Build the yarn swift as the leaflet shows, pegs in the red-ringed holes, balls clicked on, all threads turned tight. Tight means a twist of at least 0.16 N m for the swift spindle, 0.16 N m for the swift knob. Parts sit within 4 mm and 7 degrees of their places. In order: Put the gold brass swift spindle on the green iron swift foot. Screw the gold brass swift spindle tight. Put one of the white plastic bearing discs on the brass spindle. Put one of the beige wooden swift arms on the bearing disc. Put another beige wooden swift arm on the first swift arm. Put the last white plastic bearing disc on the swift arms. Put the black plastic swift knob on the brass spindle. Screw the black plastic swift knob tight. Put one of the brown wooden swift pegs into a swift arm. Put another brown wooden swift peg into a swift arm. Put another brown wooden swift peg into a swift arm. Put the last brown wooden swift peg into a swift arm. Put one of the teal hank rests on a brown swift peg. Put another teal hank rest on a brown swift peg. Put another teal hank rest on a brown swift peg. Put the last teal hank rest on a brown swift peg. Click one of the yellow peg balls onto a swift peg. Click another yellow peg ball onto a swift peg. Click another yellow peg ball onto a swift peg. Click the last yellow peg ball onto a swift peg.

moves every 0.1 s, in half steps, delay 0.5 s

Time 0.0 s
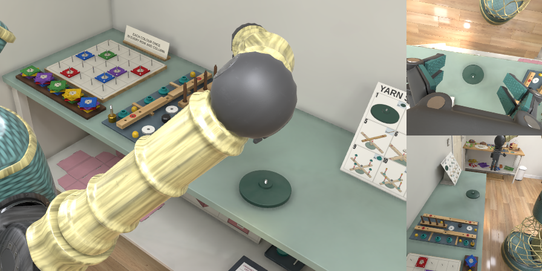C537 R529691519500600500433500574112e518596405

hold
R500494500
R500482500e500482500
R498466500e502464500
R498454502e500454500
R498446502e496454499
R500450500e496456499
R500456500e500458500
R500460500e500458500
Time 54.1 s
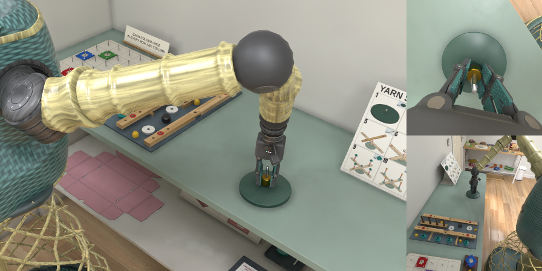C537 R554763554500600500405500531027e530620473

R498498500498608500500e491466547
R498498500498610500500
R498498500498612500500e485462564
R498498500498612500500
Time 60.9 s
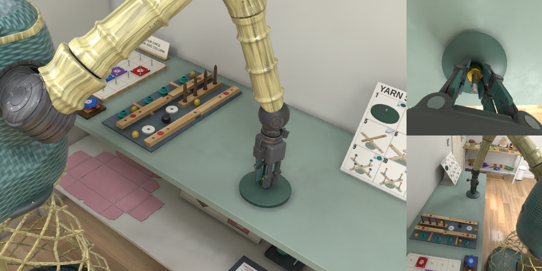C537 R554763555501600502553501416027e508594546

hold
hold
hold
R498498500500526500500e488504529
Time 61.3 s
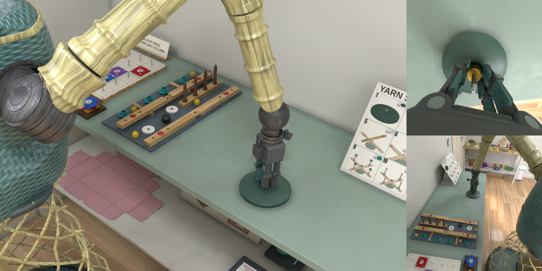C537 R554763555501600501547501412027e507594549

R500498500500550500500e474506557
R500498502500498500500e500500498
Re512496475
hold
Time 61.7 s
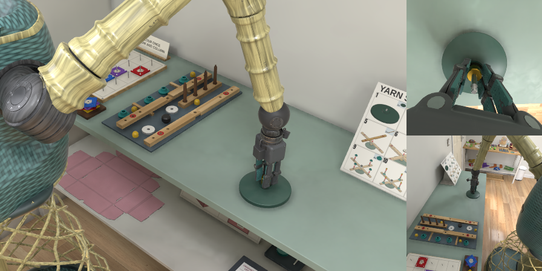C537 R554763555501600502551501414026e508594547

hold
hold
R498500500500526500500e486504530
R498500500500550500500e473510561
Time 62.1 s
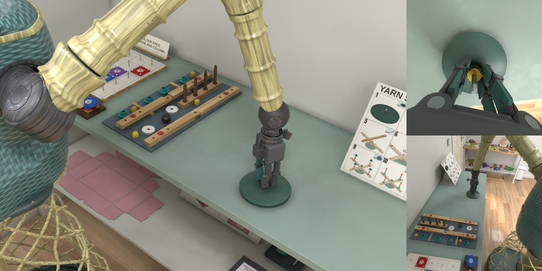C537 R554763555501600501546501411027e507594549

R500498502500498500500e503500496
hold
hold
hold
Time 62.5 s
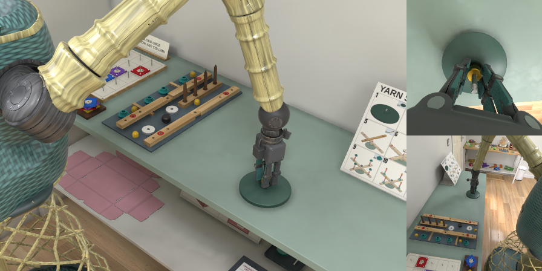C537 R554763555501600502540501409027e506594551

hold
R500500502500526500500e485506532
R500500500500550500500e471512564
R500500502500494500500e503498490
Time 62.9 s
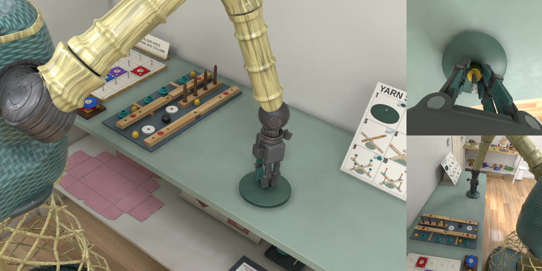C537 R553763555501600502541501409027e506594551

Re517492464
hold
hold
hold
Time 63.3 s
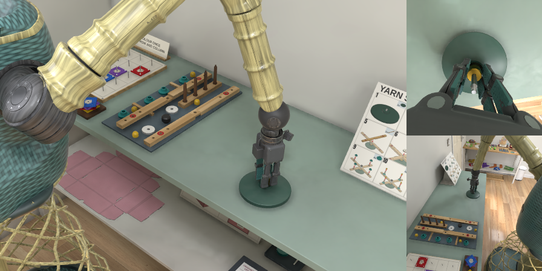C537 R553763555501600502531502405027e505594553

R498500500500526500500e486506530
R500500500500548500500e471512564
R500500502500496500500e503500494
Re514494470
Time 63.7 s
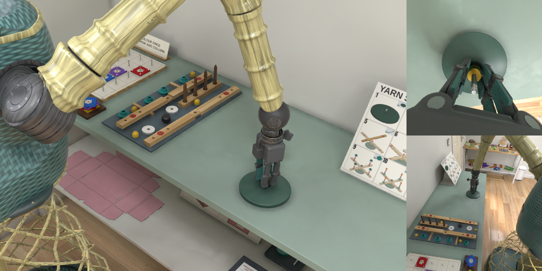C537 R554763555501600502537501407026e506594553

hold
hold
hold
R498498500500500500500
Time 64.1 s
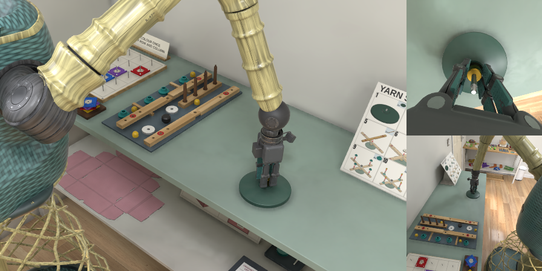C537 R553763555501600502523501403027e503595558

R498498500500504500500e494502511
R498500500500506500500e494504515
R498498500500506500500e494504515
R498498500500500500500e500500498
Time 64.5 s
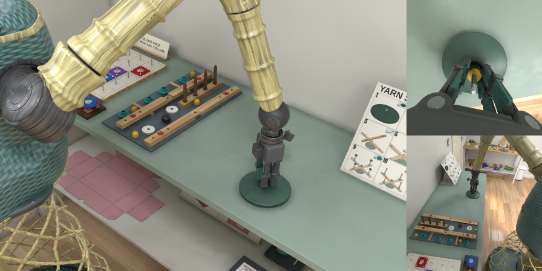C537 R554763555501600502532501405026e505595554

hold
hold
hold
hold
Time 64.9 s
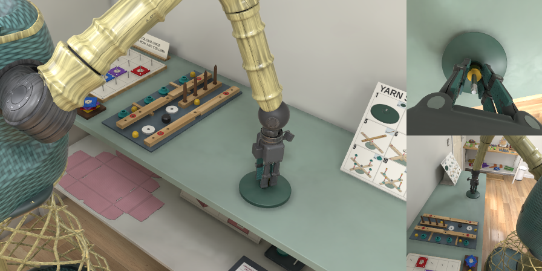C537 R553763555501600502531501405026e504595556

hold
R498498500500502500500
hold
R498498500500504500500
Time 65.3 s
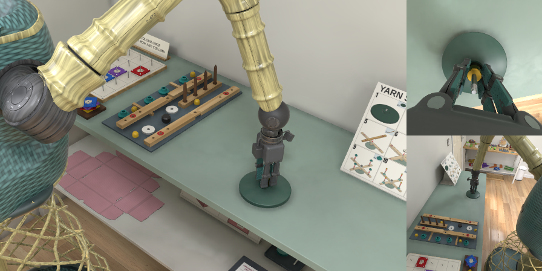C537 R553763555501600502531501405026e504595556

hold
hold
R500498500500504500500
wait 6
R500498500500504500516
hold
hold
hold
hold
hold
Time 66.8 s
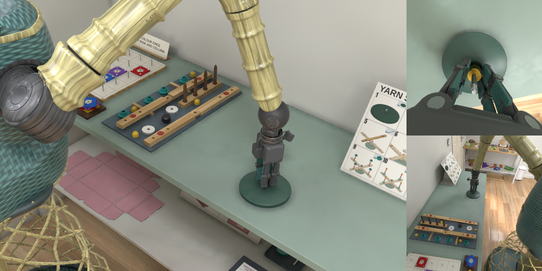C537 R553763555501600502531501405026e504595556

hold
hold
hold
R498500500
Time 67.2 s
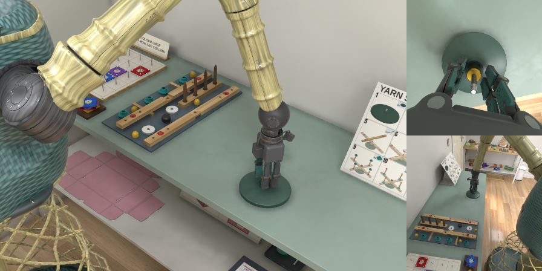C537 R553763555501600502529501404042e504595557

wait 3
R500480502500500500510
R500458502
R498430502500494500500
R493414505500486500500
R488416516500470500500
R478434527500452500500e456450486
R470456540500436502500e468460481
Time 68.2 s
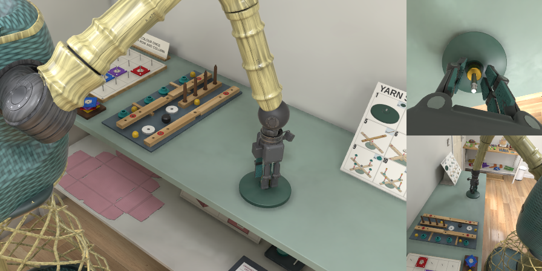C537 R554760555501600502529501404050e501592557

R463476547500426502500e480474485
R458492553500422500500e487482490
R456498556500422500500e493488491
R454502556500420500500e497494492
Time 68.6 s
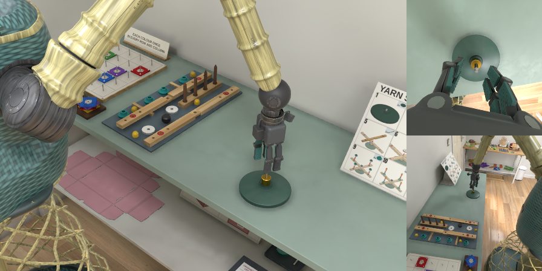C537 R552745556501600502540501408052e492582556

R456504554500420500500e499498494
R456508554500422502500e502500498
R456508554500422502500e504504501
R456510554500420500500
